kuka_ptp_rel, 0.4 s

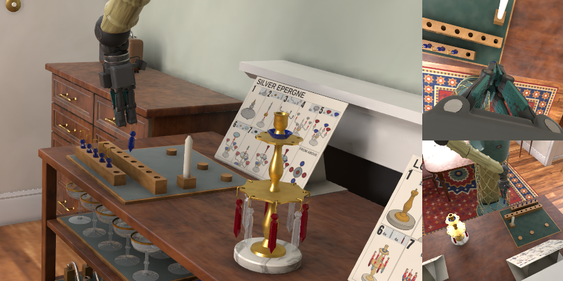R joints 115 31 43 128 74 52 99, 588 -98 222, 19 0 -98, -4 -100 -1, 2. Torso joints 847. Base. Camera -111 -1728 657, 49 83 -26, 87 -49 7

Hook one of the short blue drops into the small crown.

PTP_REL {A1 5.15, A2 10.73, A3 -4.20, A4 -0.83, A5 9.60, A6 0.91, A7 -13.64}
GRIP(0.0)
